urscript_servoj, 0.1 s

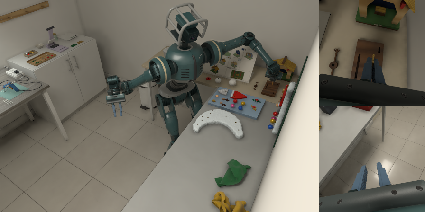R joints -46 29 97 129 -99 94 -8, 166 -571 228, 63 -22 -74, -34 -94 0, 25. L joints -4 97 -21 95 -117 84 126, 293 659 90, -24 54 -80, 91 42 1, 4. Torso joints 360. Base. Camera 1233 -809 1148, -69 34 -64, 48 87 -6
servoj([-0.8043, 0.5053, 1.6877, 2.2547, -1.7290, 1.6332, -0.1427]) # right
rq_move(197) # right
servoj([-0.0705, 1.6916, -0.3628, 1.6518, -2.0395, 1.4680, 2.2071]) # left
rq_move(246) # left
set_torso([0.360])
set_base([0.000, 0.000, 0.0000])

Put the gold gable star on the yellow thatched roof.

servoj([-0.8044, 0.5049, 1.6887, 2.2546, -1.7280, 1.6338, -0.1432]) # right
servoj([0.0366, 1.9380, -0.6319, 1.7307, -1.9054, 1.1429, 2.1050]) # left
rq_move(254) # left
set_base([0.000, 0.000, -0.0001])
